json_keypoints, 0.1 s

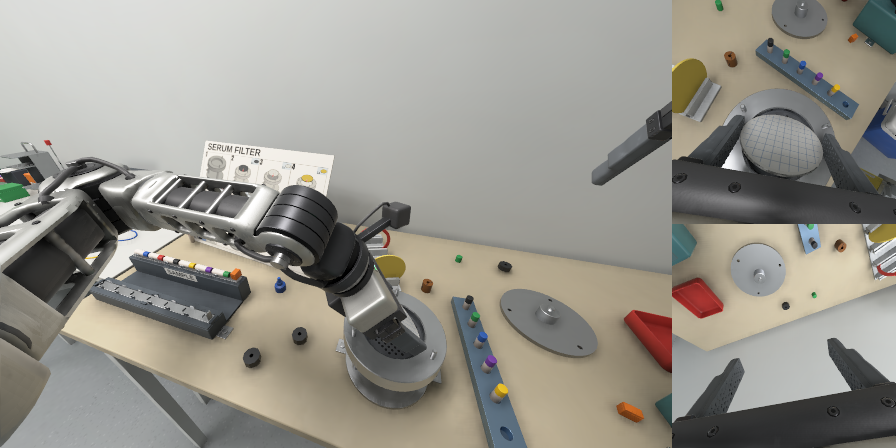R 460 -241 315, 58 -2 -82, 11 99 5, 97. L 351 11 125, 32 -52 -79, -85 -52 0, 89. Base. Head 19 32. Camera 125 29 403, 81 27 -52, 32 -95 0
{"right": {"points": [390.9, -237.6, 413.3, 453.7, -298.6, 312.5, 466.1, -182.4, 317.9]}, "left": {"points": [312.6, 73.8, 220.2, 304.3, -17.2, 125.2, 397.2, 39.4, 125.1]}, "base": [0.0, 0.0, 0.000], "head": [0.326, 0.551]}

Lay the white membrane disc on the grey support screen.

{"right": {"points": [390.7, -237.8, 413.4, 453.5, -298.8, 312.6, 466.0, -182.6, 317.9]}, "left": {"points": [311.2, 73.6, 208.8, 304.5, -16.8, 114.1, 395.0, 38.4, 114.3]}, "base": [-0.1, -0.1, 0.000]}
